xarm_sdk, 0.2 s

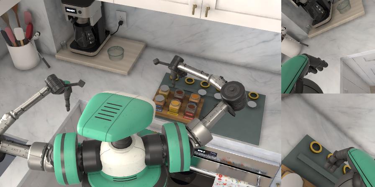R 552 -307 134, 0 1 -100, 90 -43 -1, 53, tips 15 13 124, 24 81 125, 7 81 125, -9 41 66, -21 39 59. L 392 228 222, 0 0 -100, -100 0 0, 96, tips 15 12 123, 21 -106 124, 4 -106 125, -13 -107 122, -28 -104 102. Base. Camera -659 -8 1258, 71 -7 -70, -11 -99 -2
right.set_servo_cartesian([552.5, -307.5, 133.9, -179.5, -0.5, 64.4])
right.set_gripper_position(470)
right.move_thumb(15.1, 12.7, 124.5)
right.move_index(24.1, 81.0, 125.1)
right.move_middle(6.6, 80.8, 125.2)
right.move_ring(-9.5, 40.6, 65.9)
right.move_little(-21.2, 39.4, 59.5)
left.set_servo_cartesian([391.5, 228.3, 221.6, 180.0, -0.1, -90.0])
left.set_gripper_position(850)
left.move_thumb(15.1, 12.0, 123.1)
left.move_index(21.1, -105.7, 124.2)
left.move_middle(4.0, -106.2, 125.3)
left.move_ring(-12.5, -106.9, 121.6)
left.move_little(-28.1, -104.4, 102.2)
base.move(0.0, 0.0, 0.0)

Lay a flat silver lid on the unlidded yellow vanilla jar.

right.set_servo_cartesian([555.3, -363.4, 124.6, -179.6, -0.4, 64.6])
right.set_gripper_position(472)
right.move_thumb(15.2, 13.5, 124.5)
right.move_index(24.1, 80.7, 125.1)
right.move_middle(6.6, 80.0, 125.2)
right.move_ring(-9.5, 40.7, 65.3)
right.move_little(-21.1, 39.4, 59.5)
left.set_servo_cartesian([391.8, 227.7, 221.6, 180.0, 0.0, -90.0])
base.move(0.0, -0.1, 0.0)
